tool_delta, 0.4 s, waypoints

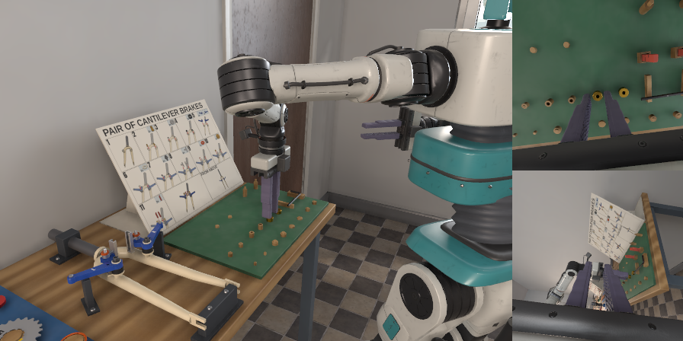R 338 315 1124, -97 0 -23, 0 100 0, 22. L 42 473 903, 0 100 0, 50 0 87, 25. Base. Camera 513, 0 37 93, 100 -1 0

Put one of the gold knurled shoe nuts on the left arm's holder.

L500500513500500500500
